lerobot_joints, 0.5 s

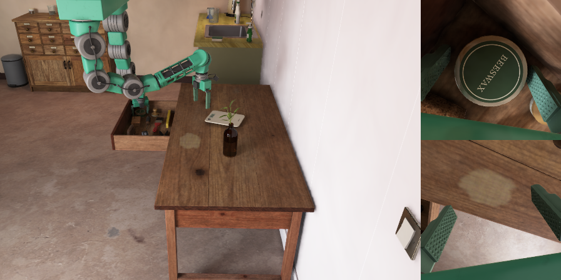R joints -26 2 54 54 127 140 -63, 476 0 965, 0 2 -100, 58 -81 -2, 104. L joints 86 5 10 42 153 47 27, -9 698 566, -15 31 -94, 90 43 0, 104. Torso joints 354. Base. Camera 524 -1804 1753, 0 87 -49, 100 1 1
{"right_j1.pos": -25.9, "right_j2.pos": 2.0, "right_j3.pos": 53.9, "right_j4.pos": 53.8, "right_j5.pos": 127.3, "right_j6.pos": 139.9, "right_j7.pos": -63.2, "right_grip.pos": 100, "left_j1.pos": 86.0, "left_j2.pos": 4.8, "left_j3.pos": 10.3, "left_j4.pos": 42.2, "left_j5.pos": 152.7, "left_j6.pos": 47.2, "left_j7.pos": 27.0, "left_grip.pos": 100, "t1.pos": 354.0, "forward.pos": 0.0, "left.pos": 0.0, "turn_left.pos": 0.0}

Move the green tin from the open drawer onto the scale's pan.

{"right_j1.pos": -25.9, "right_j2.pos": 2.0, "right_j3.pos": 53.9, "right_j4.pos": 53.8, "right_j5.pos": 127.3, "right_j6.pos": 139.9, "right_j7.pos": -63.2, "right_grip.pos": 100, "left_j1.pos": 86.0, "left_j2.pos": 4.8, "left_j3.pos": 10.3, "left_j4.pos": 42.2, "left_j5.pos": 152.7, "left_j6.pos": 47.3, "left_j7.pos": 27.0, "left_grip.pos": 52, "t1.pos": 354.0, "forward.pos": 0.0, "left.pos": 0.0, "turn_left.pos": 0.0}
